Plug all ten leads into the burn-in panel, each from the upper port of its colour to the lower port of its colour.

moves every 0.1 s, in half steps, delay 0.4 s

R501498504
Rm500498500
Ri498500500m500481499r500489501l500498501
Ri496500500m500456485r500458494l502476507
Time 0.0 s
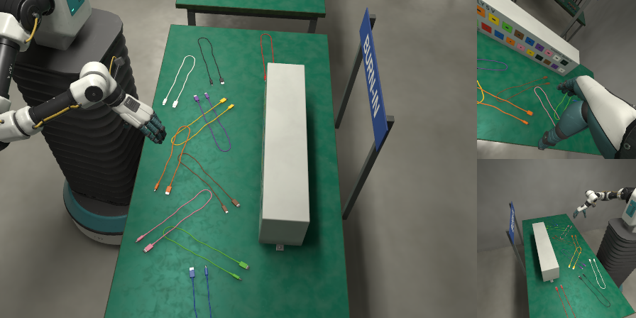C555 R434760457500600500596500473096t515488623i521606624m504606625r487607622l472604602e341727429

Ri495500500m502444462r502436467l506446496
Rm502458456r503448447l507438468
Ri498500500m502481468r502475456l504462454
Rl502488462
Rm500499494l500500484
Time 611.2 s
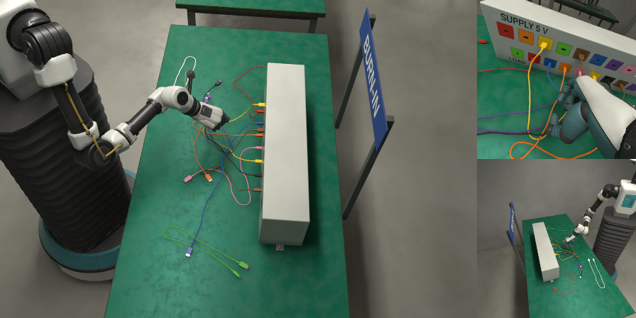C555 R484809509508594534597500478013t517528607i517567608m506544574r490541566l478539559e397769443

hold
hold
hold
hold
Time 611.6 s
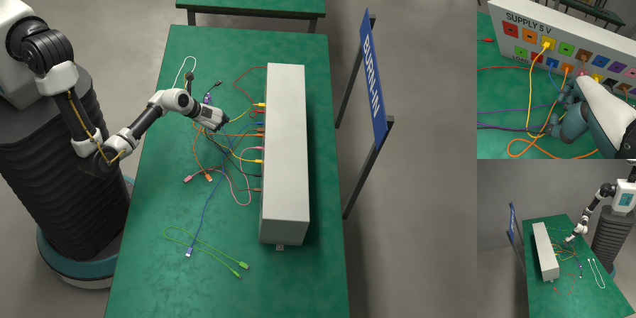C555 R484809508506594534599500483013t517528607i517567608m506544574r490541566l478539559e401769437

hold
R497504524500490500500
R493512552498480500500
R490520580496470500500
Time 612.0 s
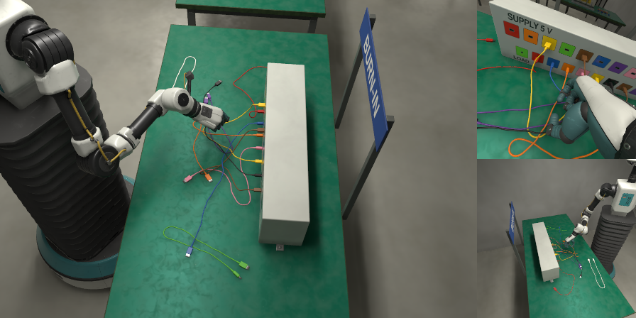C555 R483809509505594534599500484013t517528607i517567608m506544574r490541566l478539559e401769437

R489526594496464500500
R488528602498460500500
R488528602498460500500
R488528600496460500500
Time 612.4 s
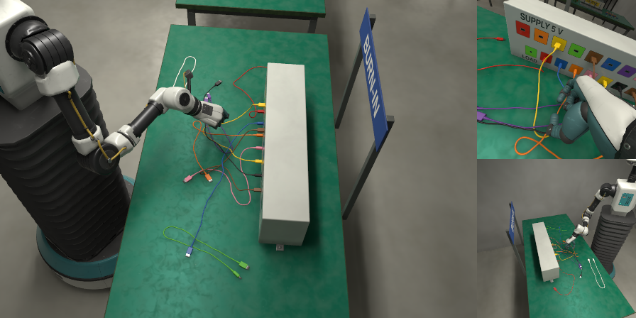C555 R483811513503594534600500490013t517528607i517567608m506544574r490541566l478539559e400771441

R489526596496462498500
R490520580498470498500
R491514558500478498500
R494506530500488500500
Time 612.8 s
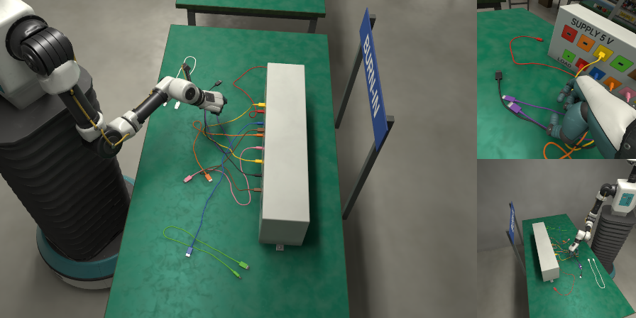C555 R480818535493595531598500520013t517528607i517567608m506544574r490541566l478539559e399775459

hold
R498496500
hold
hold
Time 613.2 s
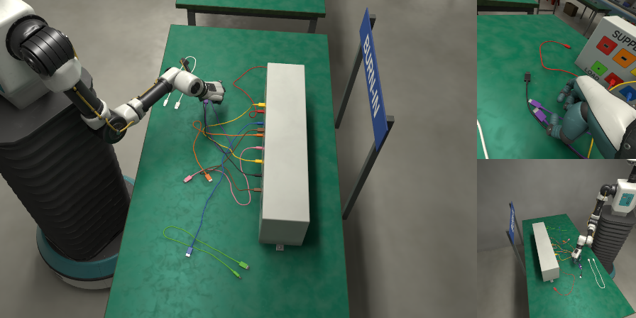C555 R479822549489595528592500539013t517528607i517567608m506544574r490541566l478539559e400775473

R495510522500508498500t500505499i500495500
R492522542500514498500
R489526549500516500500t501504500
R490522539498514500500i501495500
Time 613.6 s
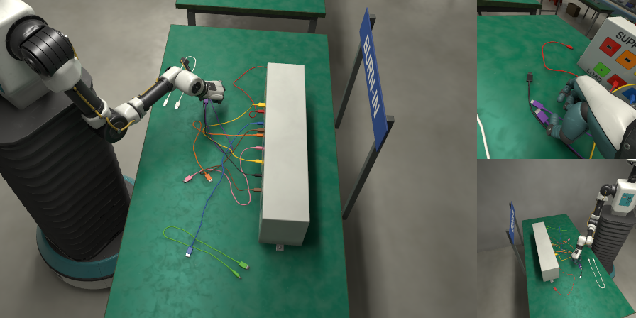C555 R479822550488595527592500540013t517528607i517567608m506544574r490541566l478539559e401774474

R493518524i500495500
R496516508t500497500i501495500
R498516500t500496500i501495500
R498514498i501495500
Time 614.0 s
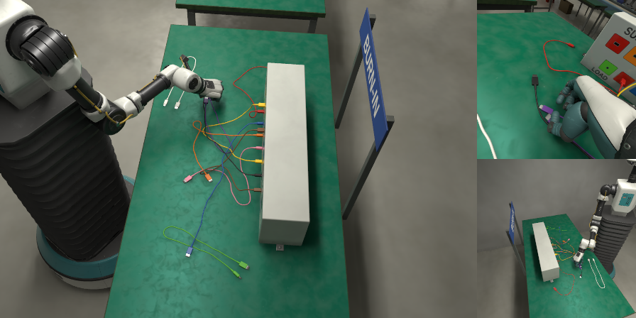C555 R477827557490595528595500531006t517532606i518563608m506544574r490541566l478539559e399774482

R498506500i501495500
Rt499500500i500497500
Rt500504499i500499499m500500499
R498500500t500507498i500497498m500500497r500500497l501501498
